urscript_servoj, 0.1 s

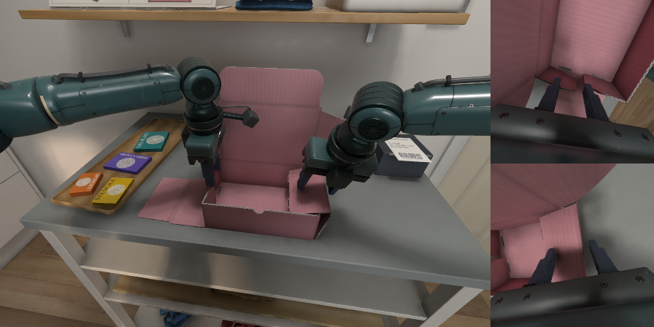R joints 116 33 -113 108 91 -61 73, 490 -85 900, 34 16 -93, 6 -99 -15, 56. L joints 100 35 -93 95 93 -88 -29, 501 137 900, 11 0 -99, -99 -1 -11, 39. Torso joints 273. Base. Head 8 36. Camera 114 12 1217, 80 11 -59, 14 -99 0
servoj([2.0207, 0.5799, -1.9738, 1.8880, 1.5947, -1.0599, 1.2674]) # right
rq_move(125) # right
servoj([1.7444, 0.6044, -1.6237, 1.6553, 1.6214, -1.5445, -0.5096]) # left
rq_move(165) # left
set_torso([0.273])
set_base([0.000, 0.000, 0.0000])
set_head([0.1386, 0.6292])

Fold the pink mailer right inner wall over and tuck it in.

servoj([2.0145, 0.5739, -1.9769, 1.8794, 1.6007, -1.0631, 1.2593]) # right
servoj([1.7232, 0.6044, -1.6378, 1.6519, 1.6151, -1.5347, -0.5162]) # left
rq_move(162) # left
set_torso([0.272])
set_base([0.000, 0.000, 0.0003])
